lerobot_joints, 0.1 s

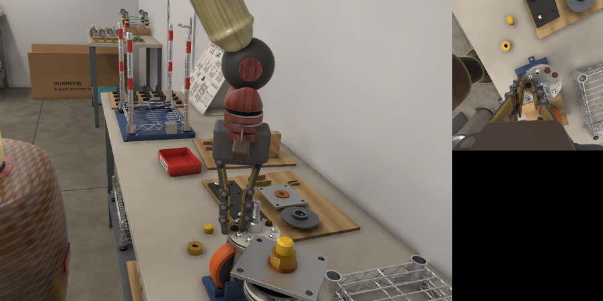R joints 8 8 38 102 0 31 -86, 502 -67 152, 0 0 -100, 98 -21 0, 18. Torso joints 247. Base. Camera 337 -684 542, 20 90 -38, 98 -19 7
{"j1.pos": 8.2, "j2.pos": 8.1, "j3.pos": 38.4, "j4.pos": 102.4, "j5.pos": 0.1, "j6.pos": 30.8, "j7.pos": -86.2, "grip.pos": 13, "t1.pos": 246.7, "forward.pos": 0.0, "left.pos": 0.0, "turn_left.pos": 0.0}

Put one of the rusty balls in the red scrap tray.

{"j1.pos": 8.3, "j2.pos": 8.5, "j3.pos": 38.7, "j4.pos": 102.3, "j5.pos": 0.0, "j6.pos": 30.4, "j7.pos": -86.1, "grip.pos": 13, "t1.pos": 246.8, "forward.pos": 0.1, "left.pos": 0.0, "turn_left.pos": 0.0}
